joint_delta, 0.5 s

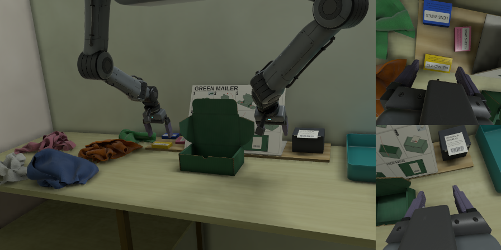R joints -33 48 -51 108 43 -24 36, 211 -273 160, 67 0 -75, 1 -100 0, 70. L joints -18 4 2 87 -7 -50 5, 351 271 76, 31 -1 -95, -1 -100 0, 94. Torso joints 725. Base. Camera -991 -504 525, 87 41 -26, 41 -91 -8

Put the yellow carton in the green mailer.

L525500488423522554496500
